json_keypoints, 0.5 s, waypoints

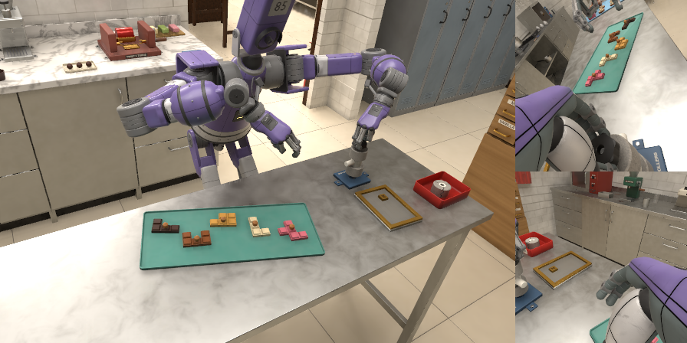R 461 -80 202, -16 44 -88, 94 34 0, 70, tips 15 4 124, 24 89 126, 7 89 125, -10 40 66. L 479 221 152, 0 0 -100, -38 93 0, 30, tips 16 -25 124, 24 -69 125, 7 -70 125, -10 -43 55. Base. Camera 1281 -691 833, -68 44 -58, 49 87 8
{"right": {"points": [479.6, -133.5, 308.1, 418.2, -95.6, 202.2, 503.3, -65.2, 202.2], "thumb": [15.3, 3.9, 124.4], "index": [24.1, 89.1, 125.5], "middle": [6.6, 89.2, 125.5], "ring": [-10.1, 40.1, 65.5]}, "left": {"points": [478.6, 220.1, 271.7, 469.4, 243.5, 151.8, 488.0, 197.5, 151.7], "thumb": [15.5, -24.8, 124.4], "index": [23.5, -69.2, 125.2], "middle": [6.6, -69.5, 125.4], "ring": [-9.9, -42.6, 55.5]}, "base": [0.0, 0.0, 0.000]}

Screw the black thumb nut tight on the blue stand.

{"right": {"points": [479.3, -133.4, 308.3, 418.0, -95.4, 202.4, 502.7, -65.2, 202.4], "thumb": [15.3, 3.6, 124.4], "index": [24.1, 89.0, 125.5], "middle": [6.7, 89.1, 125.5], "ring": [-10.0, 40.3, 64.9]}, "left": {"points": [479.2, 219.9, 271.2, 454.2, 236.1, 151.3, 503.5, 205.2, 151.0], "thumb": [15.3, -19.8, 124.5], "index": [22.7, -73.2, 124.8], "middle": [6.4, -74.3, 125.7], "ring": [-9.9, -41.4, 56.6]}, "base": [0.2, 0.1, 0.000]}
